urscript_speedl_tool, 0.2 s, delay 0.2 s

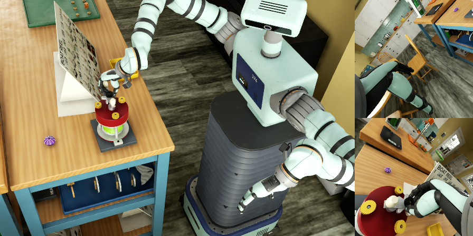R -167 997 1045, 0 100 0, -95 0 31, 16, tips 12 26 104, 20 55 105, 5 54 104. L 288 940 582, 0 100 0, 92 0 40, 81, tips 13 10 103, 18 -89 104, 3 -90 105. Base. Camera 1188, 6 73 68, 100 -8 0

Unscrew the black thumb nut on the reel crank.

speedl(in_tool([-0.005, 0.001, 0.001, 0.02, -0.01, -2.23]), a=5) # right
rq_move(250) # right
set_thumb([-0.007, -0.022, 0.010]) # right
set_index([0.001, 0.012, 0.004]) # right
set_middle([0.002, 0.017, 0.008]) # right
speedl(in_tool([0.002, -0.001, -0.001, 0.00, 0.00, 0.00]), a=5) # left
rq_move(0) # left
set_thumb([0.000, 0.000, 0.000]) # left
set_index([0.000, 0.000, 0.000]) # left
set_middle([0.000, 0.000, 0.000]) # left
set_base([0.000, 0.000, 0.00])
